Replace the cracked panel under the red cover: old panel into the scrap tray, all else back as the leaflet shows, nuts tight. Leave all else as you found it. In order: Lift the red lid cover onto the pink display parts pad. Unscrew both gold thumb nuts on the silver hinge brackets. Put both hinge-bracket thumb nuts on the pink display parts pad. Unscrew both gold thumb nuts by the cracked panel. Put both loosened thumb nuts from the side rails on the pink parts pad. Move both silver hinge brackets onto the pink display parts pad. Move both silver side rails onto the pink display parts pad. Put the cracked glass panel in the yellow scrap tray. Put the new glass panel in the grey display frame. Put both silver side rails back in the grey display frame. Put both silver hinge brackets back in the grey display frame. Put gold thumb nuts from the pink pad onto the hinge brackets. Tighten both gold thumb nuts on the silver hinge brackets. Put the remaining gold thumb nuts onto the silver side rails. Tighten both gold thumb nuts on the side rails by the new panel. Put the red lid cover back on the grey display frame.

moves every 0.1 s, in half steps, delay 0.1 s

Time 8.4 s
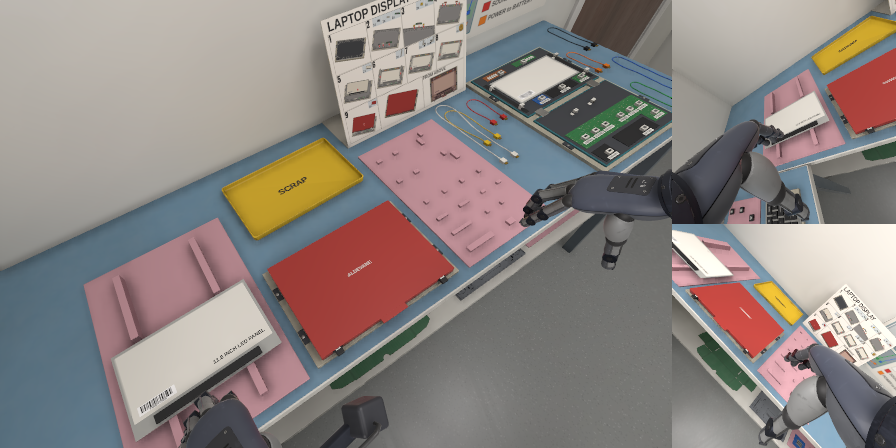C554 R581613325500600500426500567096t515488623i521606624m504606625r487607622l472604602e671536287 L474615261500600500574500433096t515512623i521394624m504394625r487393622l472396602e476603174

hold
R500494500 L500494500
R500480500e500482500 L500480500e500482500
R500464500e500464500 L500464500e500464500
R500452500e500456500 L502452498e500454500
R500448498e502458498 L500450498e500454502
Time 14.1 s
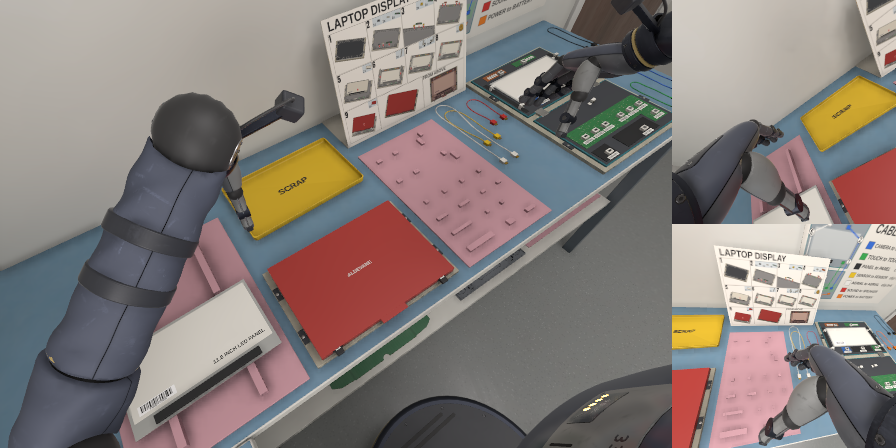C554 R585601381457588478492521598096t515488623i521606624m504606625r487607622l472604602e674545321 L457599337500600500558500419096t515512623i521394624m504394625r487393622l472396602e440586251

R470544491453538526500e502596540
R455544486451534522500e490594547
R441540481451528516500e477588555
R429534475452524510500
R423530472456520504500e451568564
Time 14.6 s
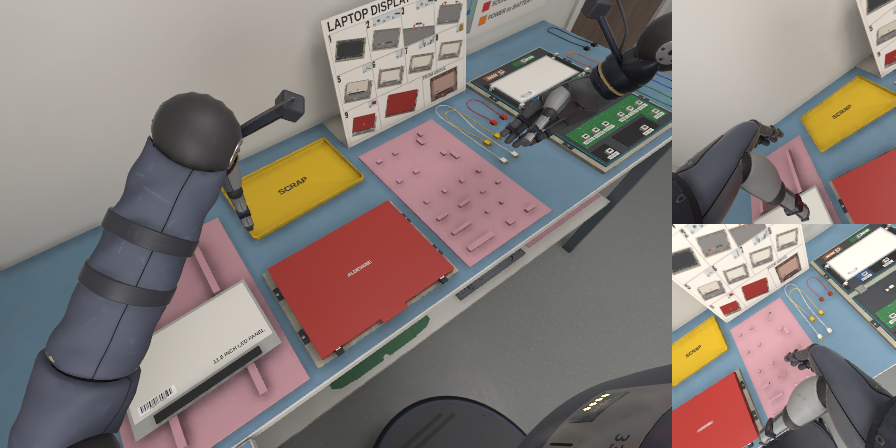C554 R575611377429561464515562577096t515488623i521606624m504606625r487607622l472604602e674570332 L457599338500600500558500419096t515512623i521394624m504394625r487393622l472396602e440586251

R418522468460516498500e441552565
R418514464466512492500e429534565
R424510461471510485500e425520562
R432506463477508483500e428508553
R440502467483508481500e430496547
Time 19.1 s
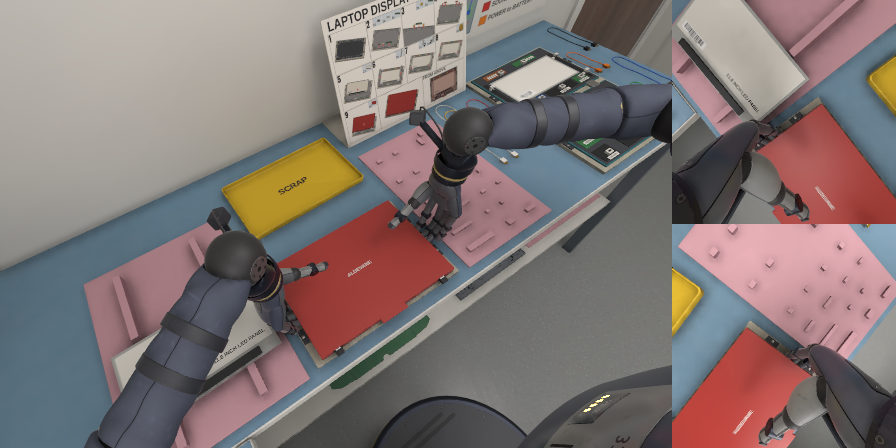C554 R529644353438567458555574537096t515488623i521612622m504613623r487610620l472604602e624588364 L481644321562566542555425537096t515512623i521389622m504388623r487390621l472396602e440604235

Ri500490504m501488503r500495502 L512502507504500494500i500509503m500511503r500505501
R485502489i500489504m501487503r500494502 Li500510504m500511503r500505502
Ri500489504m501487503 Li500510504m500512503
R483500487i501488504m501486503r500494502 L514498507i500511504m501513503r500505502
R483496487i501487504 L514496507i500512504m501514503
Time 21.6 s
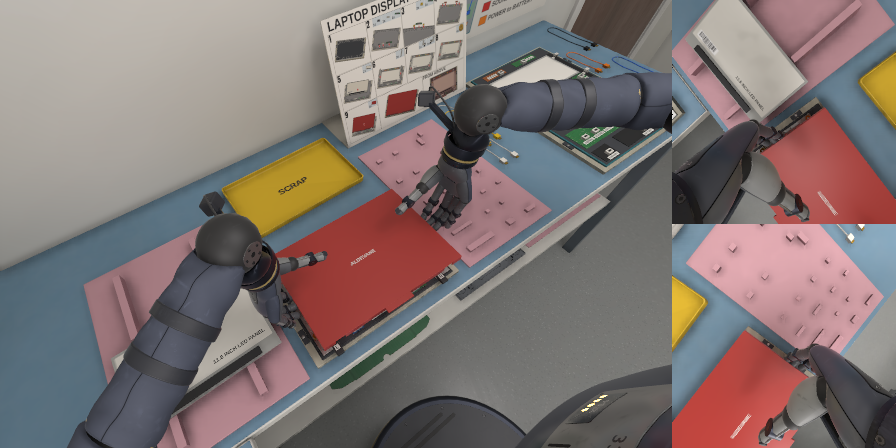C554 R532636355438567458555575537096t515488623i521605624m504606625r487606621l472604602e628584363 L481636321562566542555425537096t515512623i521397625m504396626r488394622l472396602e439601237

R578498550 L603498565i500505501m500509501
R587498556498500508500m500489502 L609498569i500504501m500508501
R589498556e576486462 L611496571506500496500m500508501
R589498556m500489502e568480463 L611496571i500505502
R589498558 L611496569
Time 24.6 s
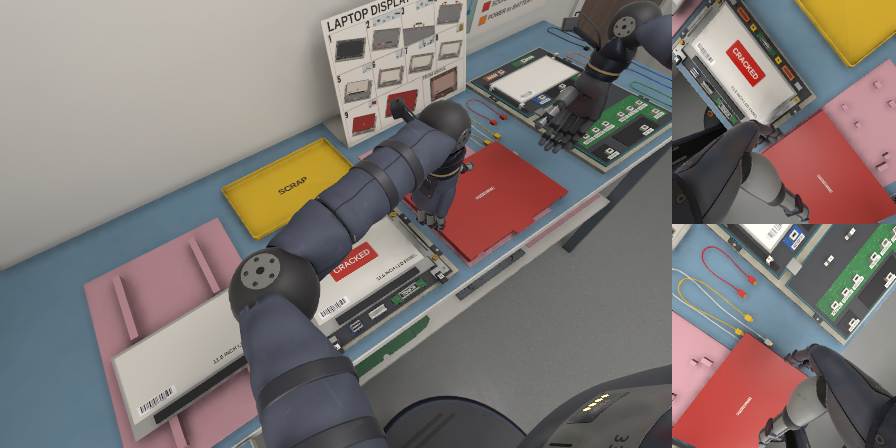C554 R606632404437564457553577536096t515488623i521604625m504606625r487607621l472604602e663578344 L549632365563564543553423536096t515512623i521394624m504394625r488393622l472396602e481585293

hold
hold
Lm500505500r500501500
Li498500500m500529496r500519501l500505503
Li496500500m501553476r500549490l503533506
Li495500500m502553460r502563461l507560489
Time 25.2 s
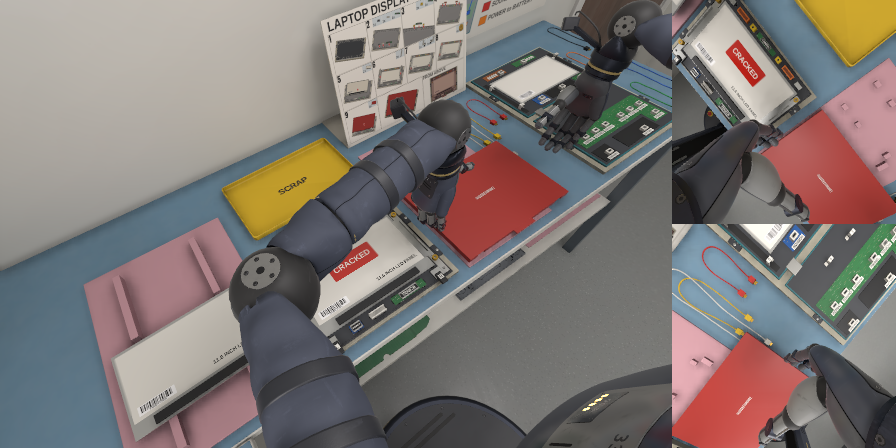C554 R606632404437564457553577536096t515488623i521604625m504607625r487607621l472604602e663578344 L549632365563564543553423536094t515512623i520394624m504412624r488404623l472399604e482585293

Lm502532455r502545449l507558460
Lr502518457l503532456
Ll501506471
Lm500501496l501500490
Lr500500498l501500498
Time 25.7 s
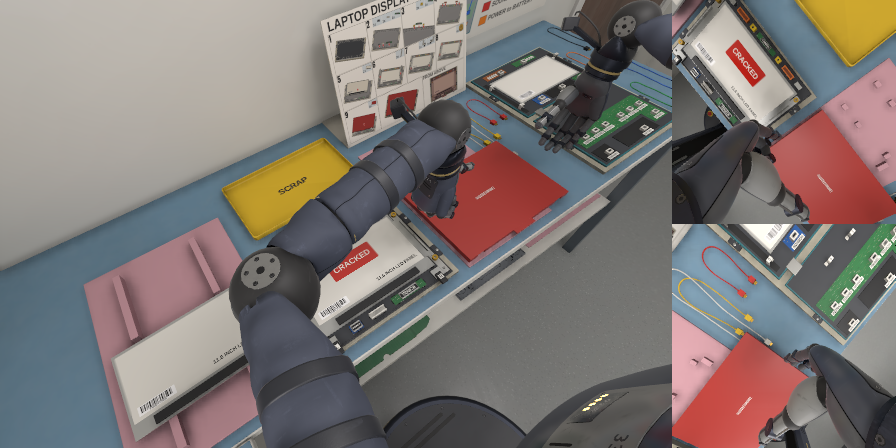C554 R606632404437564457553577536096t515488623i521604625m504607625r487607621l472604602e663578344 L549632365563564543553423536071t515512623i515396624m506456575r490460568l478461564e482585293

Ri499502499m500495500r500499500 Lr500500498l501500498
Ri497502499m500471496r500483501l500495503 Ll501500498
Ri495502499m501446477r501450489l503467506
Ri495502499m502446460r502436459l507440489 Ll500500498
Ri497502499m501467455r503453449l507442460
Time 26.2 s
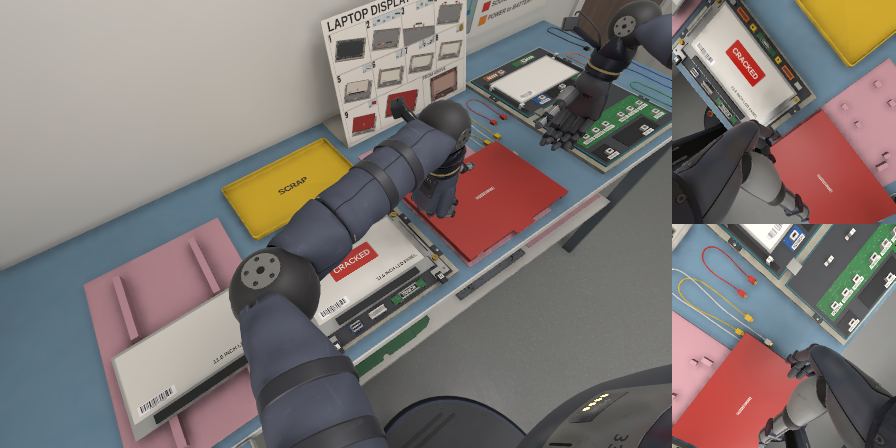C554 R606632404437564457553577536081t515488623i517604624m505564613r488572618l474584609e663578344 L549632365563564543553423536071t515512623i515396624m506457574r490460566l479462561e482585293

Rr501483458l502469454
Rl501494468 Ll500499499
Rm500500496r500501494l501501491
R498500498t500503501i500497501r501500497l501500496 L498500498500504500500t500497501i500503501
R487500489508492496500t500511501i500489501 L488500491504520508500t500489501i500512501
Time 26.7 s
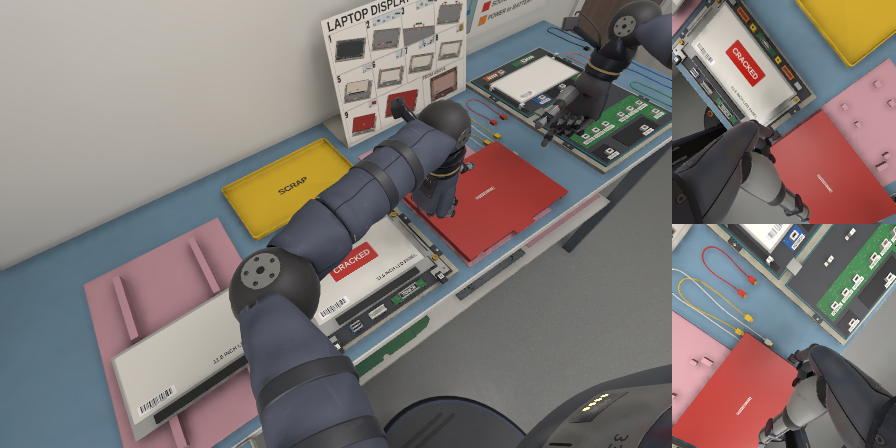C554 R606632404437564457553577536072t515488623i515605624m506544575r490540568l479539562e663578344 L549632365564564543554423535071t515512623i515396624m506457574r490460566l479461560e482585293

R475502479518482491500t500511501i500489501 L477502481509538520500t500489501
R462502468526472489500t500512500i500488498 L467504472513556529500t500488500i500511497
R456504458529464485500t500509497i500487489 L458506464516572535500t500491497i500510489e463470484
R450506452533460482500t500511491i501485483e506498494 L454506460518582539500t500489490i500513482
R448506450535458482500t501513483i501489485e502496498 L454506458520586541500t501487483i501511485
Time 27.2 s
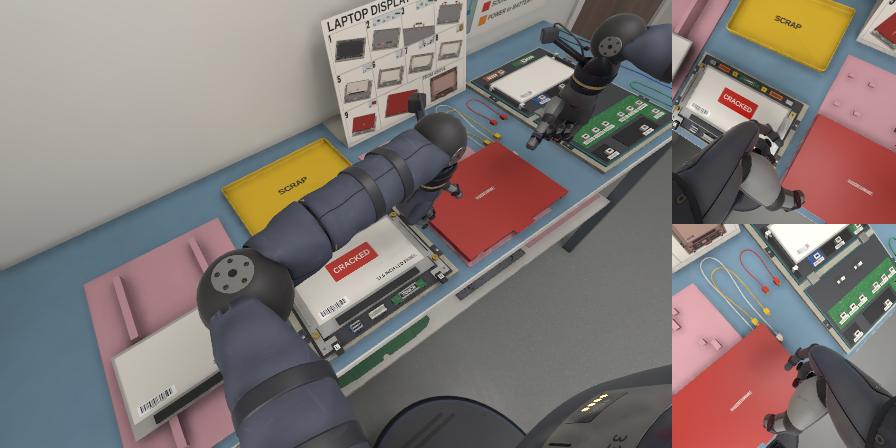C554 R598634396455579459549561563044t515505623i515584619m506544574r491540566l479539560e665578343 L540634358562576519578438494044t515495623i516416619m506457574r490460566l479461560e475581290

R448506448537458482500i501490492e498496502 L456506456520588541500i501510492
R446508448537458482500t501510490i501490498 L456508454520588543500t500489491i501510499
R446506448535458482500t500510496i501488500 L458506454520588543500t500490497i501512500
R445510446535458480500t501510499i501493500 L458508452520588543500t501490499i501507500
R447510446537456480500t501510500i501495500 L458508452520588541500t502491500i501505500e454470454
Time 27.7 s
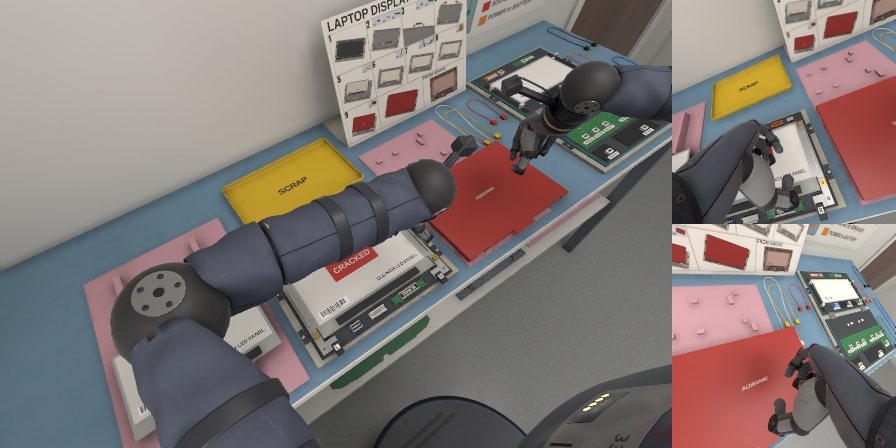C554 R584636383484596477524526593019t517522606i517567608m506544574r491540566l479539560e664578344 L527636344531595495559477423018t516478607i517433608m506457574r490460566l479461560e463573282

R447510446535456484500i501497500 L458508450520588539500t501494500i500503500e451466446
R447510446528456489500t500505500i500497500 L456510448517590529500t500495500i500503500e439476427
R450510448520456493500t499500498i500494498m500500499r499500499l500500499 L454512448513592517500t500500498i501506498m500500499r500500499l500500499e434484411
R456510456510462498500t500498500i500499500m500499500r499500500l501500500 L456512456508582508500t500502500i500501500m500500501r501500500l501500500e446482416
R466508466504468500500t500500499i500497499l501500500 L464508466504566500500t500500499i500503499m500500501r501500500e469462437
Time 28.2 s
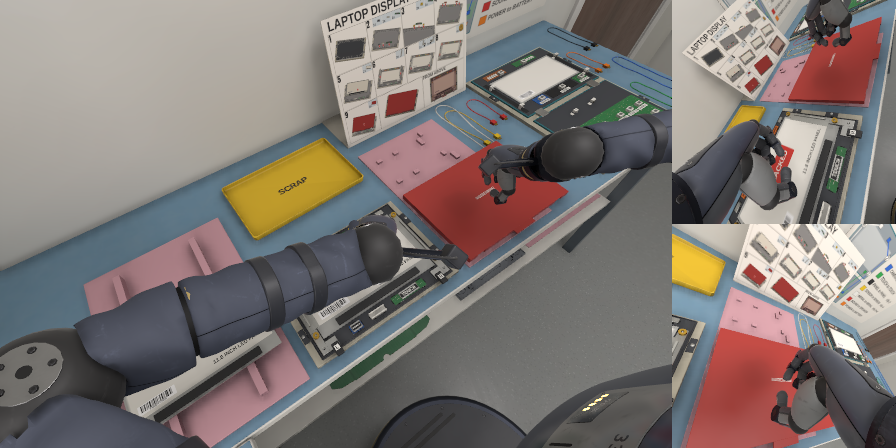C554 R571639370500600501485499599007t517530606i518561607m506544574r490540566l479539559e656582350 L514639331501600500482500402007t517470606i518439607m506457573r490460566l478461559e447566264

R473508473500472502500t501509497i501492496m500500498r500501498l500501498 L471506471500558498500t501491496i502508496m500500498r500500498l500500498
R475508475500474502500t500501500i499500500m500501500r500501500l500501500e492500504 L473506475500552498500t500499500i500500499m500499500r499500500l500500501
R475506477500478502500t500500501i499503501r500500501l500500501e490498506 L475504479500546498500t500500501i499497501l500500501e489486472
R475506481502480500500m500500502l500499501 L475504479500544498500e478530467
R475506483502480500500 L475508479500544498500m500500501e470566459
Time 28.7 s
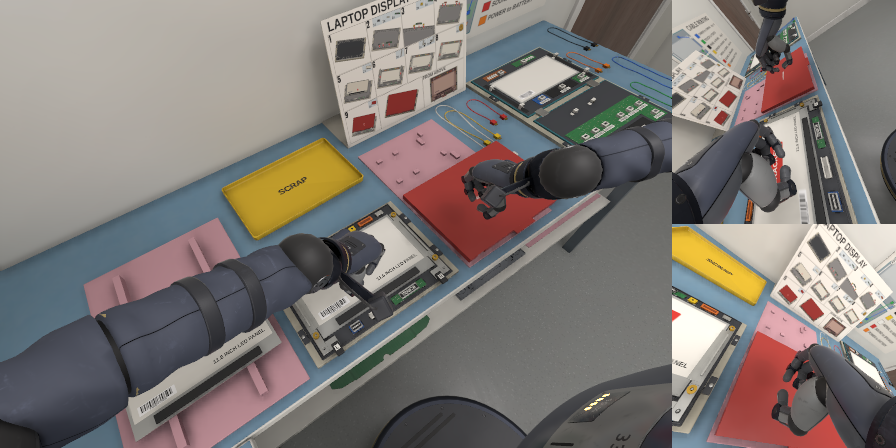C554 R563641363499600502461498592006t517532606i518561607m506544574r490540566l479539560e653583352 L506641324502600500437501423006t518469606i518439607m506456574r490460566l479461560e442557252

R475506483500480502500 L477506479502544498500e474580461
R471506477500474502500 L475508473500554498500e478590465
R463508472502466502500 L466508464500568498500e488598466
R454510466502462502500 L456510458502580498500
R450512460502458502500 L450512454502590498500
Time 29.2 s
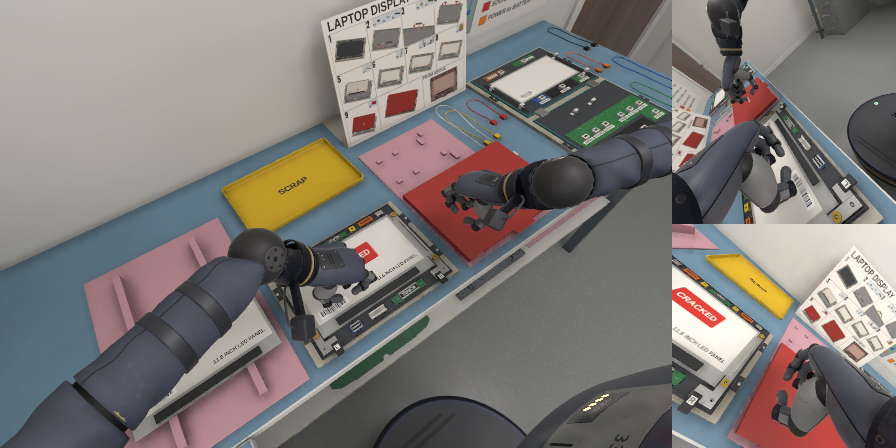C554 R554643356497600503439496579006t517531606i518562607m506543574r490540566l478539559e650585354 L498643316504600500406504465007t518469606i518438607m506456575r490460566l479461560e436579242

R454514452502456502500 L452514454502596498500
R464516448502458502500 L456518458500590498500e511514530
R476522449502464502500 L462522464500576498500e511506532
R487532469500478502500 L477534477500546500500
R493536486 L490538490500520502500
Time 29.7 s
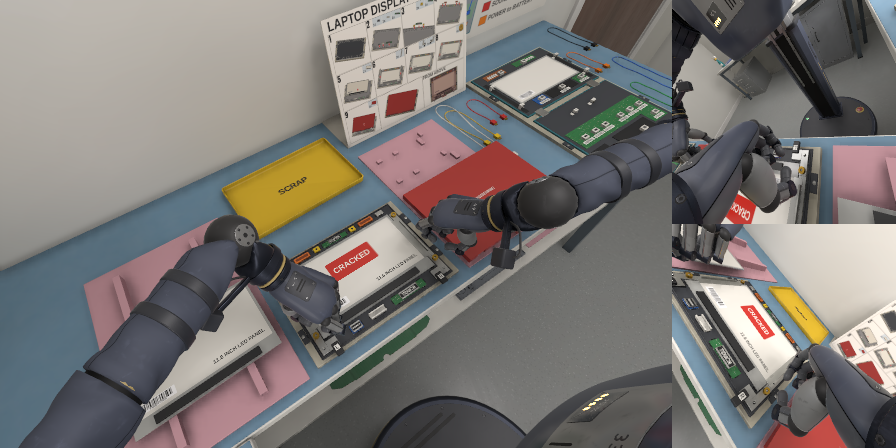C554 R544648344495600504414494551006t517531606i518562607m506543574r490540566l478539559e643589357 L486648304507600498409507540007t518469606i518438607m506456575r490460566l479461560e438587246

R498524498500498500500 L498524498
R500508500 L500508500
hold
hold
hold
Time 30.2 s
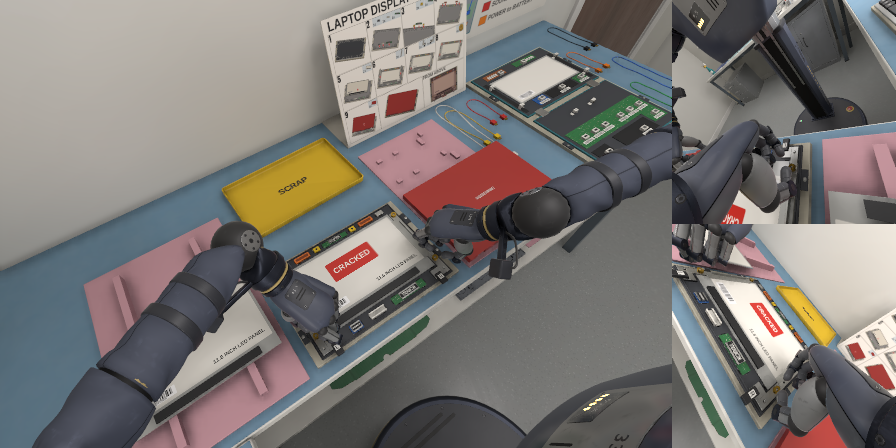C554 R543652343495600504413494550006t517531606i518562607m506543574r490540566l478539559e642591357 L486652304506600498410506544007t518469606i518438607m506456575r490460566l479461560e439589247

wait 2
R500506502 L500508502
R500514502 L500514502
R500518502 L500518502
R500516500500502500500 L500516502
R500516500 L500514500
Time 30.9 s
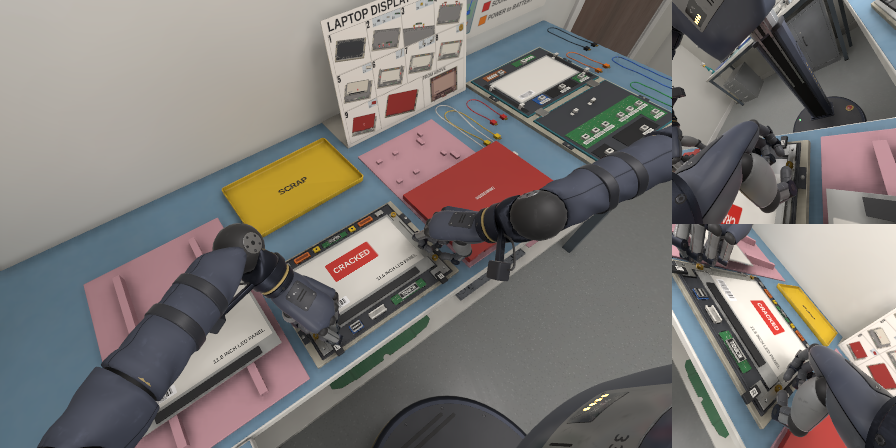C554 R543655343495600504413494550006t517531606i518562607m506543574r490540566l478539559e642592356 L486655304506600498410506544007t518469606i518438607m506456575r490460566l479461560e440590248

R500514502 L498514500
R500508502
hold
L500500500
hold
Rt500504500i500496500 Lt500496500i500504500
R500500500500498500500t500505500 L500500500498498500500t500495500
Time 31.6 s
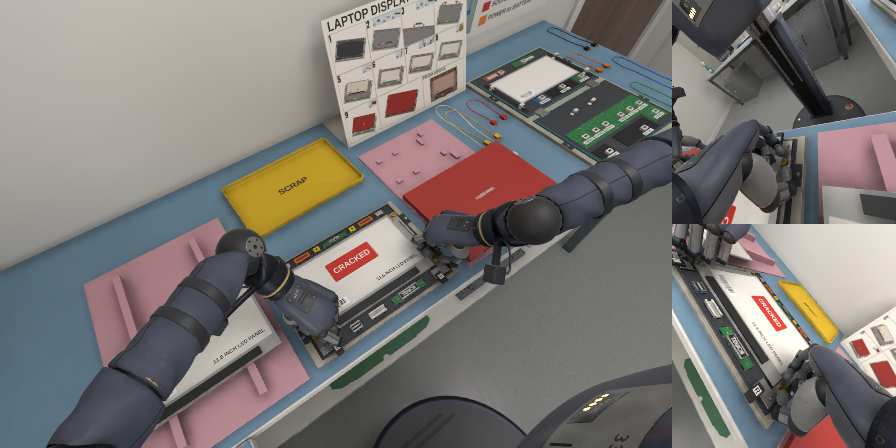C554 R543658344495600504414494550006t517531606i518562607m506543574r490540566l478539559e642594356 L485658305505600498410506544007t518469606i518438607m506456575r490460566l479461560e440592248

R500500500500496500500i500495500 L500500500498496500500i501505500
R500500500500496500500i500495500 L502500500500494500500t500497500i501505500
R498498500500490500500t500497500i500495500e502488502 L502498500502490500500i500500501
R498500500498464500500t500499499i500498499e512472499 L500500500500464500500t500500498i500502498m500500499l500500499e487494469
R500502500498436498500t501502498i501497498m500500498r500501498l501501499 L498502500500436500500t500499498i500503498m500500498r500500498l500500498
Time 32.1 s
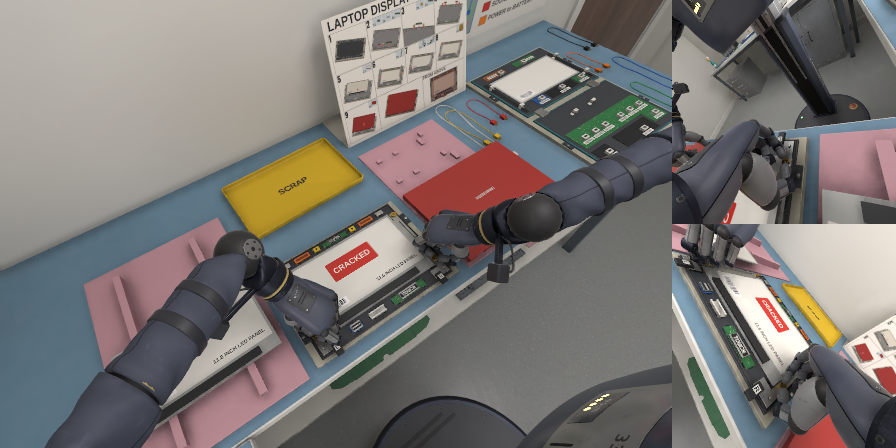C554 R543657344495600503412494546001t517534607i518557608m506543574r490540566l478539559e642592356 L486657305506600498408506540001t517465607i519443608m506456574r490460566l479461560e440592247

R500500498500430500500r500500497l501501498 L498500500500430500500t501497498i501505498m500500497
R498500498500438502500t500504499i501496498m500500497e492452510 L498498500500438500500m500500497r500500497l500500498
R500500500498446502500r500500498l500500498 L498500500500446500500r500499498
R500500500500448500500i501495498m500500498r500501498 L498502500502448500500
R498502500500448500500t500504498i501494497m500500498r500501498l500500498 L498502498502448500500t501496498m500500499l501500499e492488452
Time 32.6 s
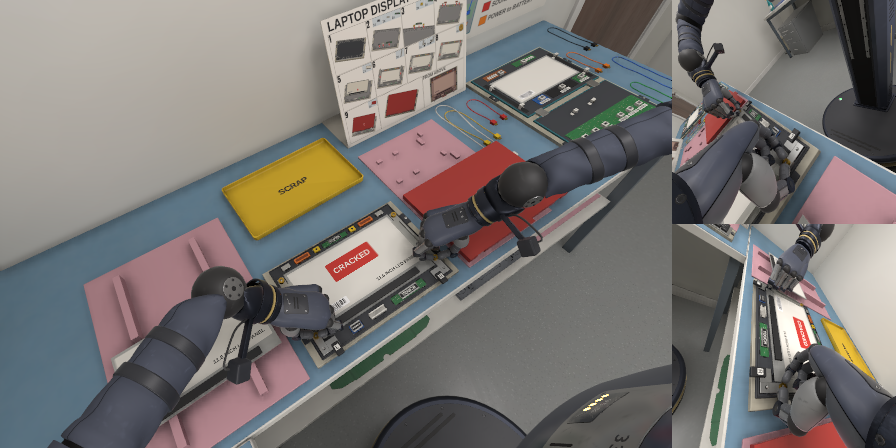C554 R543657343494600499401494491000t518535606i519557608m506543571r490540564l479540557e643581358 L485657305506600500401506484000t517465606i519444608m506456571r490460563l478461557e435590232

R498502500500448500500r500501498e482512507 L498502498500450498500t501495498i500504498m500500498r500500499
R498502500500448500500e488538503 L498502498500450500500
R500502500500448500500t500506498i501493497m500501498e484542503 L498502498500448502500t502494497i501505497m500500498r500500498l500499498
R500500498500444500500 L498504498500444500500t501493497i501507497
R500500498500440500500t500507498i501492496r500500499l500501499 L498504498500442500500r500499498
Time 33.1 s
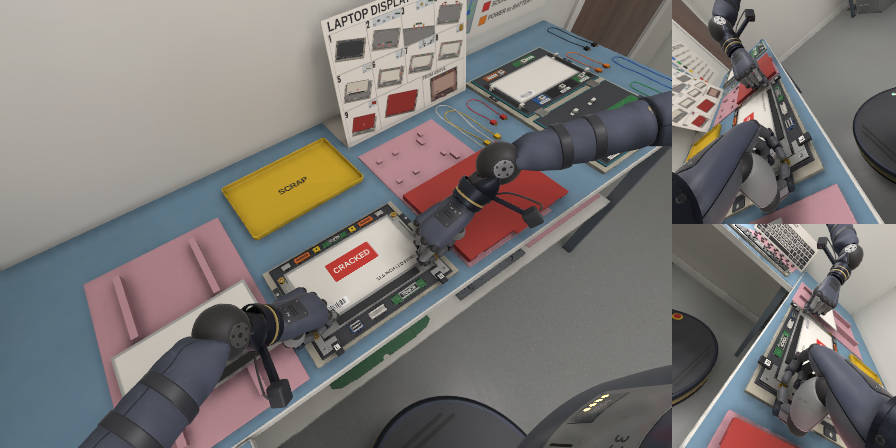C554 R543657343495600497419494442000t518535606i519557608m506544568r490541561l478540555e638584360 L485657305504600504424505435000t517465606i519443607m506456569r490459561l479460555e433587221

R498502498498438500500t500508497i502491495m500500499r500500498 L500504498500440500500t501492496i501508496m500500499l500500499e502516466
R498502498498436500500 L500504498500436500500e510552461
R500502498500432500500t500510496i502490494m500500499r500501498l501500499 L500504498500432500500t502490495i502509495m500500498r500500499l500500499e516572463
R500502498502428500500 L500504498500430500500e523582473
R502504496502418498500t501511495i500489493m500500498l500500499 L500504498500420500500e526584493
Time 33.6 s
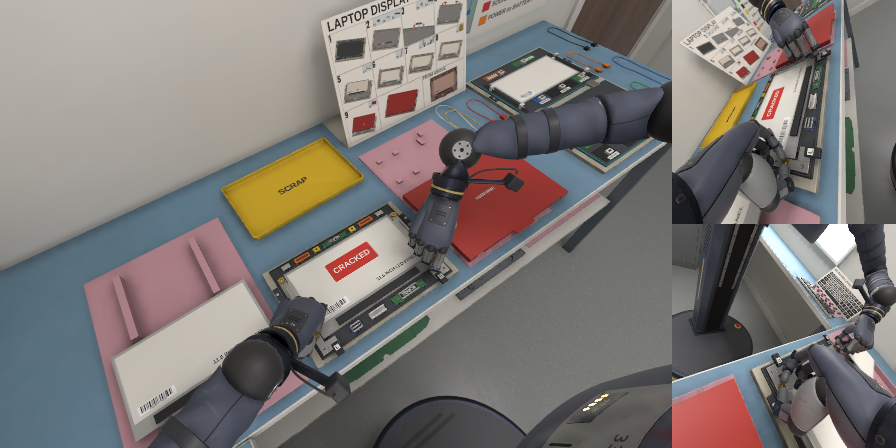C554 R542657343497600494467493406000t518535606i522556609m506544567r490542559l479541554e625588364 L484657305502600505474506404000t517465606i519444608m506456567r490459559l478460554e435594212

R502504496500412498500 L500504498500412500500t503489495i502511494m500500499r500499498l501499499
R502504498500440498500t501512494i498488492m500500498r500500499l500501499 L500502498500438502500t503488494m500499498
Rt502513493r500501498l500501499 L500502500500474502500
R502504500502496500500t503514493i496488492l500501498 Lt502487493i499512492l500500499
hold
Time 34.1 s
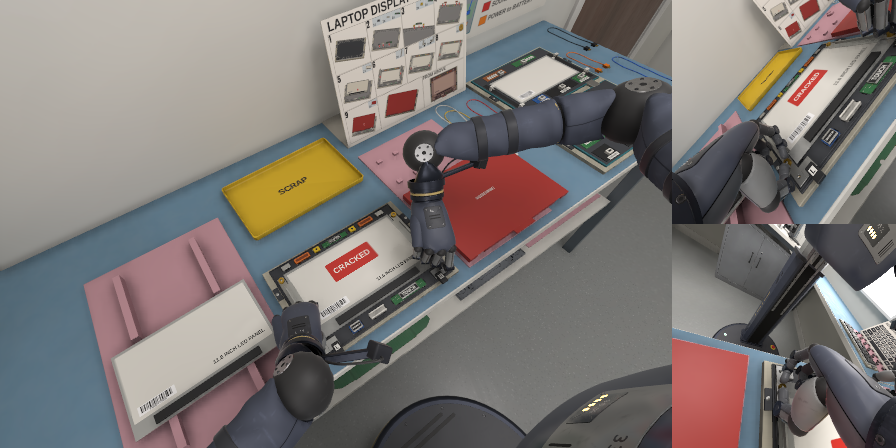C554 R543657342501600493516493402000t517535606i521556608m506544565r490542558l478541553e609589365 L484657304499600506524506403000t518465606i523444608m506455565r490458558l479459553e440609213

Rt502512494i501488492m500501499 Lt502488494m500500499r500499499l500500499
R498504500500498500500t501505498i501495498m500500499l500500501 Lt501496498i500504498r500500499
R498504500500502500500t500499500i501500500m500500501r500500501 L500502500t501501500i503500500m500500501r500500501l500500501
R498502502502534500500t499498500i500502500m500499501 L502502500498534500500t501502500i503498500m500500501r500500501
R498502502502572500500t499496501i500504500e570498495 L502502500498574500500t500504501i502497500
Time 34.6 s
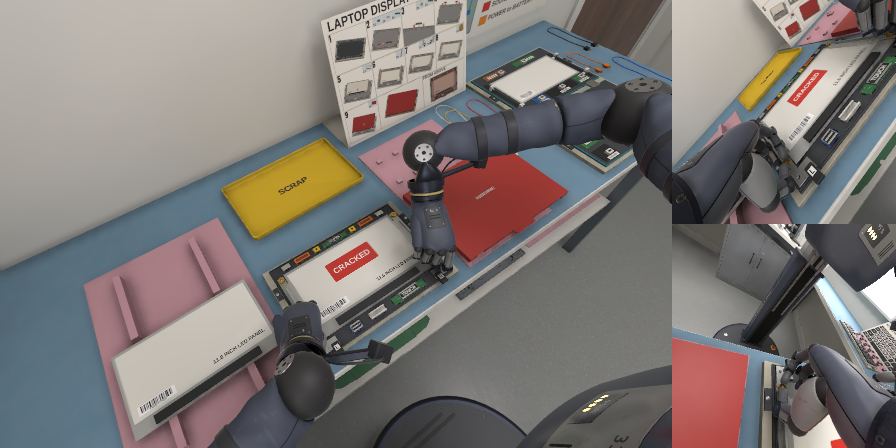C554 R543657342500600493514493401001t518534607i520556609m506544564r490543557l478542552e609589365 L484657304499600506521506402001t517465606i522444608m506455564r490458557l478459552e440609213

R502500504500584500500t499496500i500504500 L500500500500584500500t500503500i501497500
R502498502500578500500t500499500i500504500m500500501r500499501e576490489 L498496502502578500500t500501500i499496500m500501502r500501501l501500501e482444499
R502498502500574500500i499503499m500500505r500500502l501498503 L498496502502572500500i498497500m500501504r500502503l501501502
R500498502500572500500m500500506r500498506l500499503 L496496502500570500500i497498500m500500506r500502504l501502503
R502500502500570502500t500501500i498500500m500500506l501498505 L498498504500570500500i497499500m500500506r500501505l500502503
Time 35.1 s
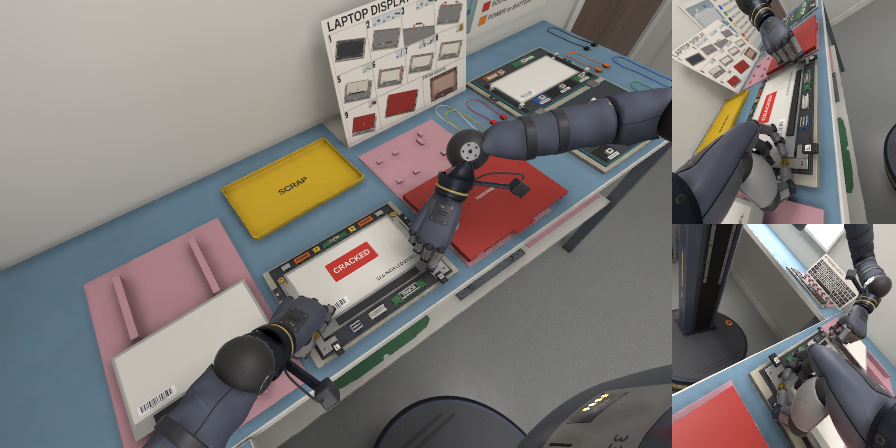C554 R542657343497600495444494417006t517532607i520562608m506544568r490542559l478541554e628587363 L484657304502600505451505413005t518468606i522439608m506456567r490459560l479459554e436596211

R502500502500570502500i499500500m500500505r500500503e549474486 L500498504500570498500i498500500m500500505r500500504l500502503
R502500502500566500500r500500502l501499503 L502500502500566498500i498500500l500500502
R502498500500560500500r500500502 L502498502500562498500m500500502r500500502l500500502
R502500498500556500500l500500502 L502500500500558500500
R502500498500556500500l500500501e529508487 L502500500500558500500l500500502
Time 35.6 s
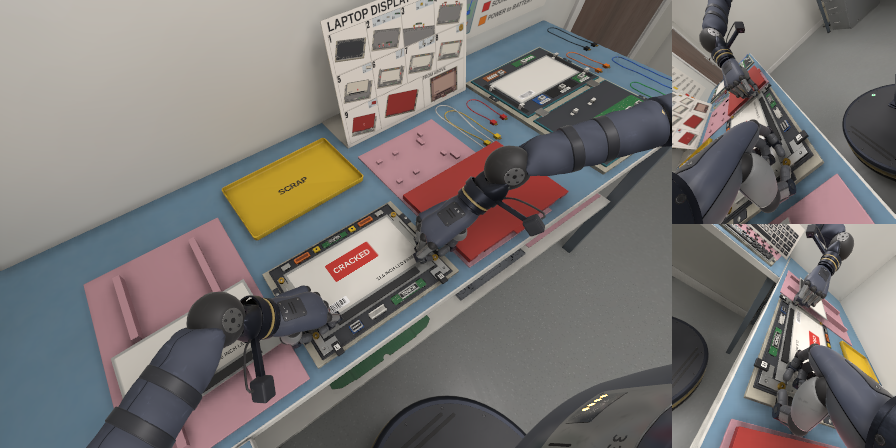C554 R543657343495600498407495465005t517532607i518562608m506544574r490541565l479539559e640582359 L485657305506600502410506458005t518468606i518438608m506456574r490459565l479461558e435596221

R502500498500558500500r500499501e529538481 L502500500500560500500r500500501
R502502500500562500500e527552479 L500500502500560500500
R502502502500564500500e517554481 L500502502500562500500
R500502502502572500500e503564484 L502504500500570500500
R500504502502584500500 L502504498500584502500
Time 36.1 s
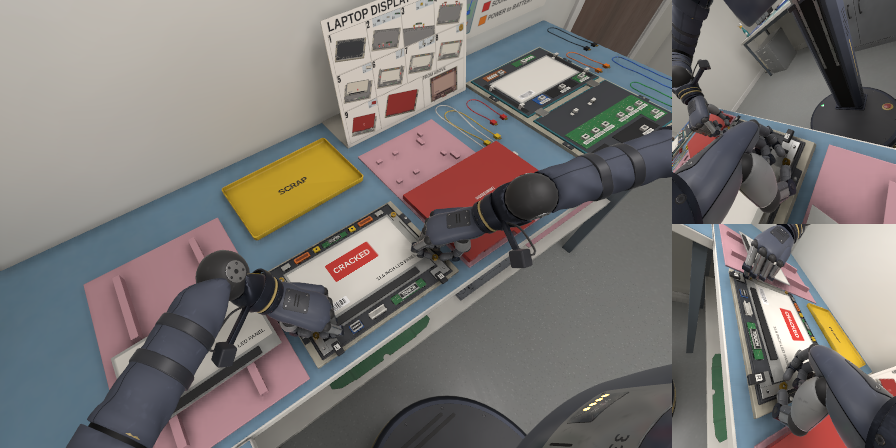C554 R544657343495600501402495521005t517533607i518562608m506544574r490540566l479539560e647591354 L485657305506600499401506514005t518468606i518438608m506456574r490460566l478461560e438598236

R500500502502576502500 L502502500500574502500
R500498502502542502500 L502500502498538500500
L500500500498510500500
hold
hold
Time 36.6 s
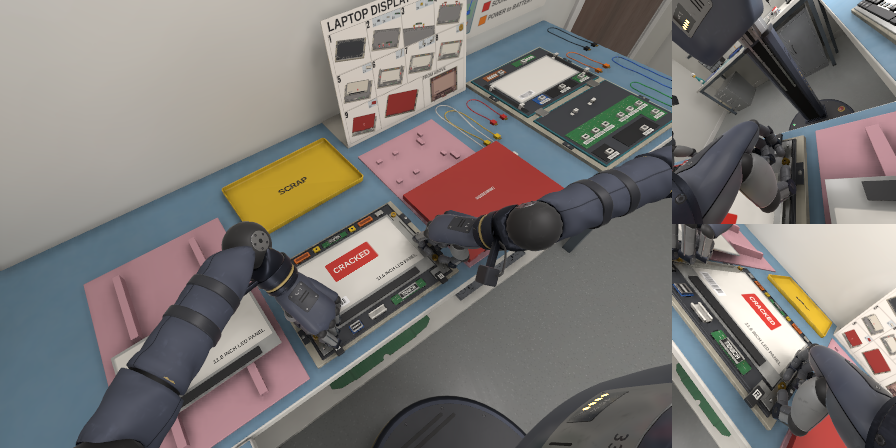C554 R544657344495600504420494559005t517533607i518562608m506544574r490540566l479539560e643602353 L485657305506600496416507553005t518468606i518438608m506456574r490460566l478461560e442598249

hold
hold
R500502500
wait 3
R500500500500498500500t500505500i500495500 L500500500500498500500t500495500i500505500
R500500500500496500500 L500500498500496500500
R500500500500496500500i500495500 L502500498500496500500i501505500
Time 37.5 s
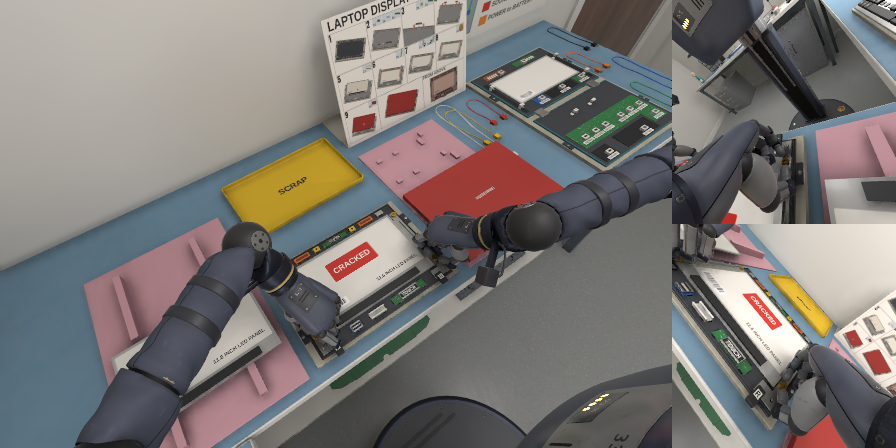C554 R543658344495600504419494559004t517533607i518561608m506544574r490540566l479539560e643602353 L485657305505600496415506552004t518467606i518439608m506456574r490460566l478461560e442598249

R498500500500490500500t500497500i500495500 L502500500500490500500t499500500i500501500e496494492
R498502500500460500500t501501498i501496498r500500499l500500499 L500502500500462500500t501499498i501504498m500500499r500500499l500500499e486496467
R498502500500430498500t501502497m500500498r500501498l500500498 L498502500500432500500t500498498m500500498r500500498l501499498
R500502498500424500500t501505498i501497498m500500497r500500497 L498502500500422500500t501497498i501504498m500500497r500500497l501500497
R500500498498430500500i501496498m500500497l501500498e504456510 L498500500500430500500l501500498
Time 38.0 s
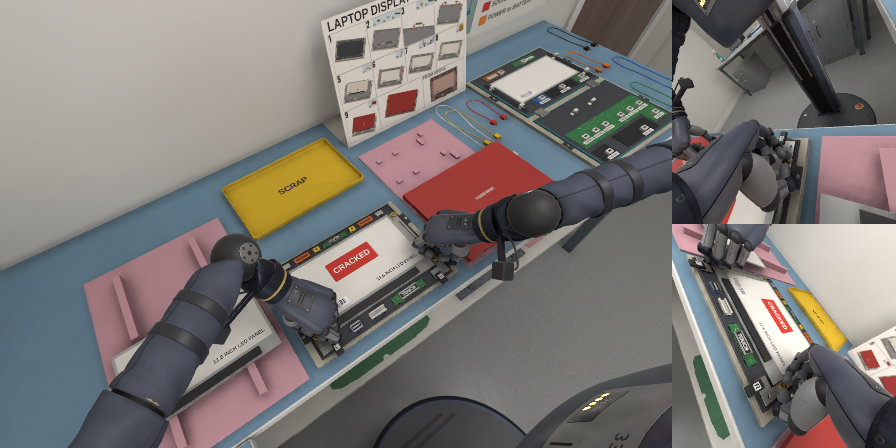C554 R543658344495600502406495532001t518535606i519557608m506544573r490540565l478539559e646597353 L486657305506600498404506526001t518465606i519443608m506456573r490460565l479461559e439598242

R500500500498436500500m500500497r500500497l501501498 L498500500502436500500m500500498r500500498l500500498e485492437
R498500500498438502500t501505498i501494497m500500497 L498500500502436500500
R498500500500438502500i501493497l500501498 L498500500500438500500
R498500500500438500500t500506497i501493496m500500498r499501498l500500498 L498502500500438500500
R498500498500436500500 L498502498502436500500
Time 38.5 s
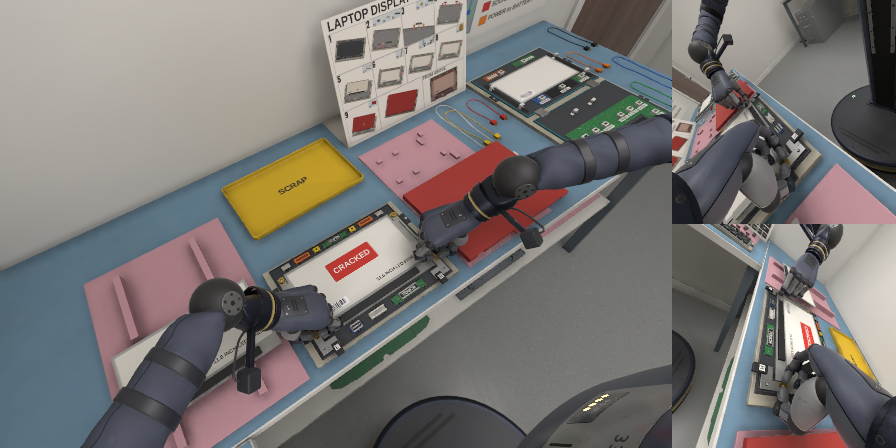C554 R543658343494600499404494472000t518535606i519557608m506544569r491541562l479540556e644589356 L485657305505600501407506465001t518465606i519443608m507456570r491460562l479461556e436597225

R498500498500432500500t500508496i501492495m500500498r500501498l500500498 L496502498500432500500
R500500498500428500500 L498502498500430500500
R500500498500426500500t501509496i502491495m500501498r500501498l500501499 L498502498500428500500e506514460
R498500498500424500500t501510495i502490494m500501498l500501499 L500502498500426500500e514544461
R500500498500424500500 L500502498500424500500e525570469
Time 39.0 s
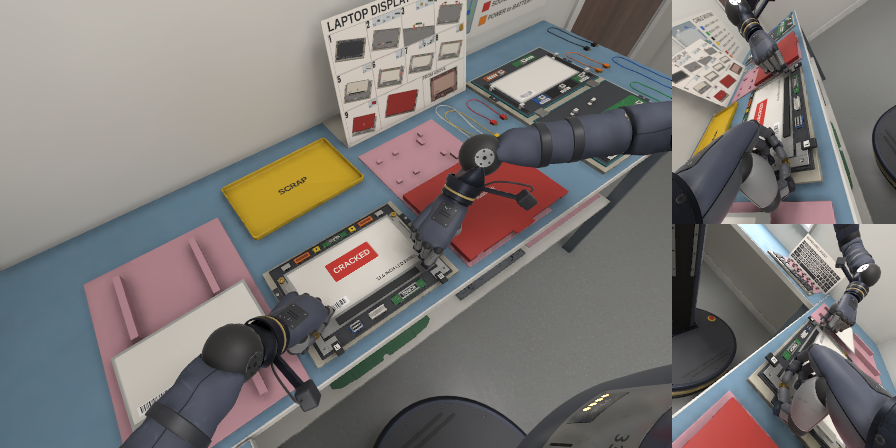C554 R543658343496600496440494420000t518535606i519557608m506544566r490542559l478540553e632592361 L484657305503600505447506416001t518465606i519443608m507456570r491460562l479461556e435596212

R500500496500418500500t501511494i501489493m500500498r500501498l500500499 L500502498500418500500e537594480
R500500496500406500500 L500502498500406500500
R500500498500422500500 L498500498502420500500e537574518
R500500498500462498500 L498500500502460502500
Rt501512494i502488493m500500499l500501499 L500500500498488502500
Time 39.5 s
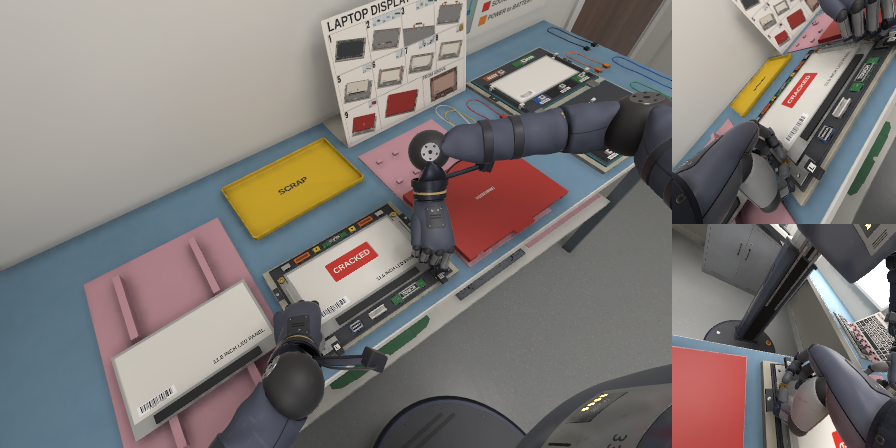C554 R543658342500600493513493401000t518535606i518557608m506545564r490543557l478541552e611594364 L484657304500600506519506402001t518465606i519443608m507456570r491460562l479461556e444616209

L500502500498498502500t500494498i500505498m500500498r499499498l500499499
hold
Lt501493497i501506497m500500498l500499498
R502502500500498500500t501506497i495493495 Lt501497498i501503498m500500499l501500500
R500502502500496500500t501500500i499499500 L500502500500498500500t500501500i501500500m500500501r501501501l500501501
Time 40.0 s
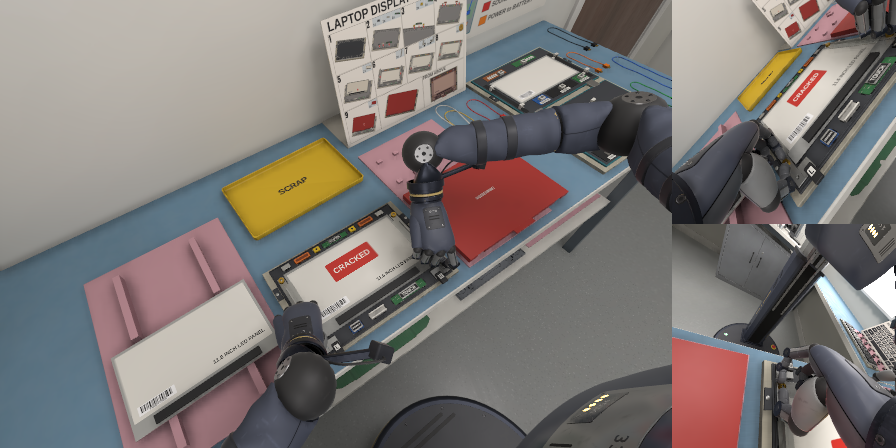C554 R543657342501600494516494402000t517535607i526553607m506545563r490543556l478542551e610594364 L484657304499600506524507403000t518465606i519444608m507456568r490459561l478460555e445618210

R500502502500520500500t501498500i500502500 L500502500498520500500t500502500i500498500
R498500504500562500500t501497500i502503500 L502502500498562500500t500503500i500497500
R500500504500586500500t501496500i502504500e584494492 L502500500498586500500t500503500m500500501e467428479
R502498502500586502500i501504500m500500501r500500501l500500501 L500496502500586498500t500501500
R502496502500582502500t500501500i497504501m500499505r500498504l500500503 L498494502502580498500
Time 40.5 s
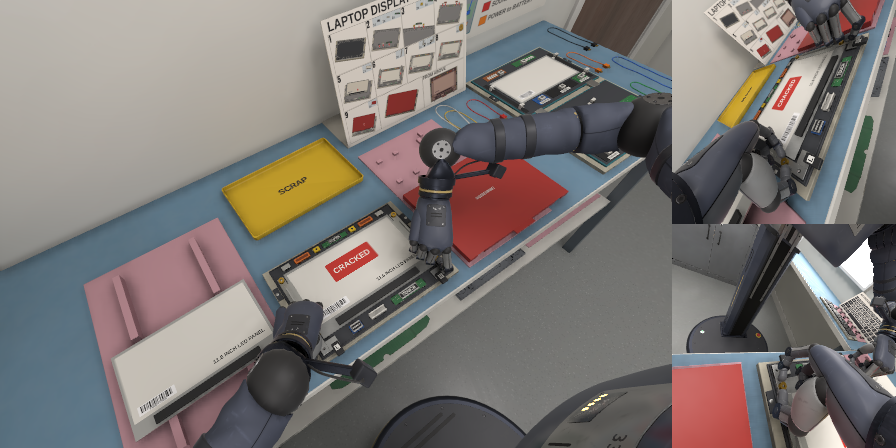C554 R542658343500600494488494401003t517533607i526556608m506545563r490543556l478542551e620594363 L484658304500600505495505400004t518467606i519441608m507456569r491460562l478461556e441610208

R500496502500580500500t500502500i495503501m500499506r500499504l501498505 L498496502502578498500i499498500m500500501r500500501
R500498502500578500500i493502500m500500506r500500504l501497504 L498498502500578498500t499499500m500500503r499500502l500500502
R502500502500578502500m500500506r500500504l501498504e559478481 L502498504500578498500m500500503
R502500502502574502500i497501500m500500505l501499503 L504496504502574498500m500500503r500500502l501501502
R502498500502568502500i498500500m500500504l500500502 L502496502502570498500r500500502l501500502
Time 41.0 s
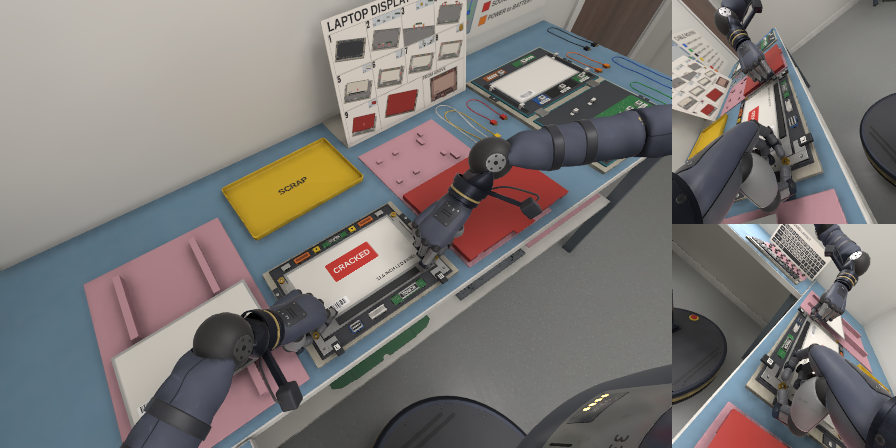C554 R543657343496600496418495442005t518533607i520561608m506544570r490542562l478539556e639590358 L484657305504600503423505436005t518467606i518439608m507456572r490460563l478461557e437603215

R502500498500566500500r500500502l500500502e533506482 L500500500500566500500r500500502
R502500498498566500500e531528479 L500500502500566500500l500500501
R500502500500566502500r500499501e525548475 L502502502500568500500m500500501r500500501
R502502502500568500500r500499501e515562473 L502502500500568502500
R502502500500578500500e501574474 L502502500500576502500
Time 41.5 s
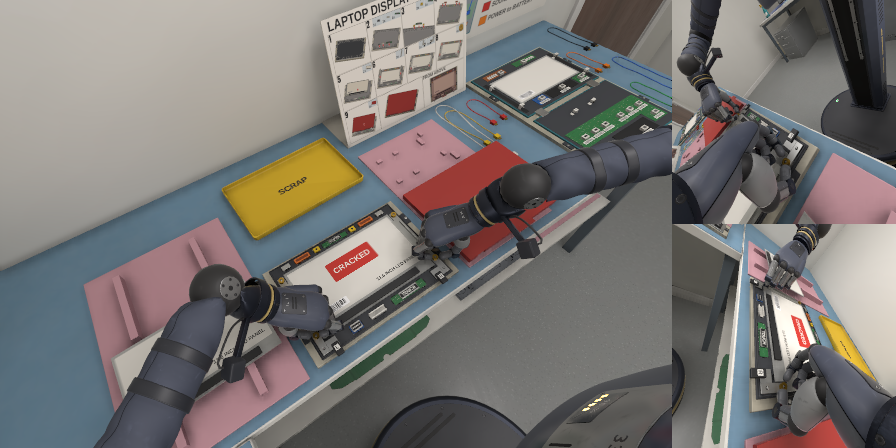C554 R543657343494600500400494501005t518533607i518561608m506544574r490541565l478539559e648594353 L485657305507600501400507495005t518467606i518439608m507456574r490460566l479461559e439606231

R502502500502592500500 L502504500498590500500e520486589
R500500504502574502500 L502502500498572500500
R498500504502536502500r500500501 L500500502500532502500
L500500500500508502500
R500500498 L500500498
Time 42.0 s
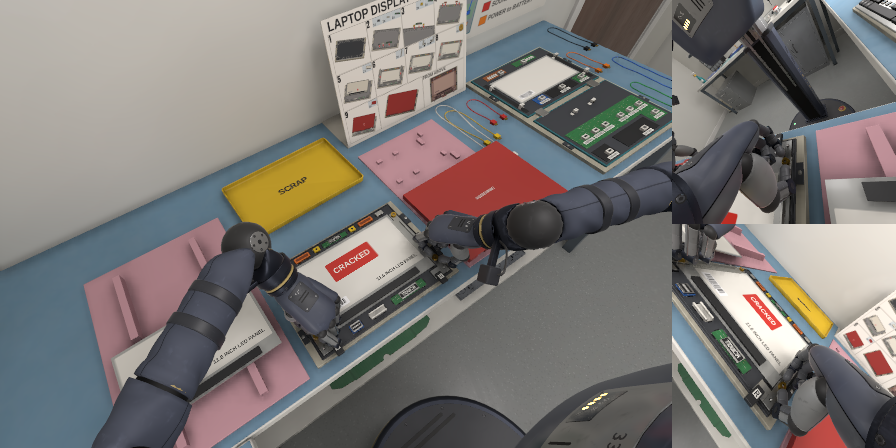C554 R544658344494600503419493558005t518533607i518561608m506544574r490541565l478539559e645609349 L486657305506600497415507552004t517467606i518439608m507456574r490460566l479461559e443604248

Ri500499500 Lt500500501i500501500
Rt500505500i501495500 L500500500500498500500t500496501i500505500
R500500500500496498500 L500500500500496500500
R498500500500494498500i501495500 L500500498500494500500t500496500i501505500
R498500500500494500500t500500499i500498499 L500500498500494500500t500500499i500500499
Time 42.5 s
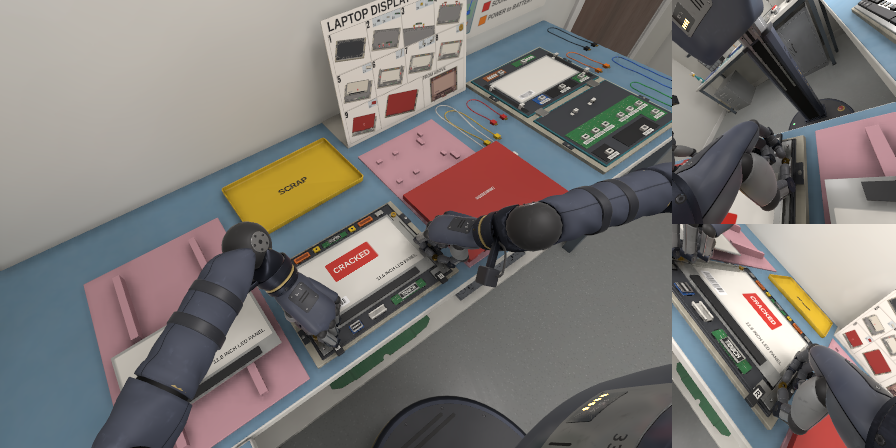C554 R544658344495600504419494558001t517535607i519558608m506544574r490541566l478539559e644609349 L486657305505600497415506552001t518465607i518442608m507456574r490460566l479461559e443604248

R498502500500474500500t501505496i501494496m500500498r500500498l500500498 L500502500500474500500t501498498i501504498m500500499r500500499l500500499
R498504500500438498500t502509494i502491494m500500497r500500497l501500497 L500502500500440500500m500500497r500500498l500499498
R500502498500420500500t502511494i502490494m500500497 L498500500500420500500r500500497e479500425
R500500498498422500500t501512494m500500497r500500497l501501497 L496500500500420500500m500500497l501499498
R498500498498426500500i501489494m500500497r500500497 L498502500502426500500t500497498r500499498
